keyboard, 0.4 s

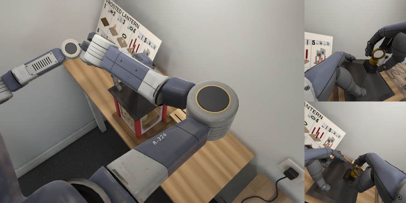R -42 599 496, 1 100 3, 77 -3 63, 45, tips 15 17 124, 24 77 125, 6 77 125, -10 41 64, -22 40 57. L -73 656 532, 56 55 -61, -77 8 -64, 96, tips 15 8 123, 24 -103 125, 6 -104 125, -10 -40 66, -22 -39 59. Base. Camera 900, 1 83 55, 100 -1 0

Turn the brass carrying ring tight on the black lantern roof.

R> d1 r12 w1 k5 j6 ring 0 -1 1 little -1 0 1 L> x14
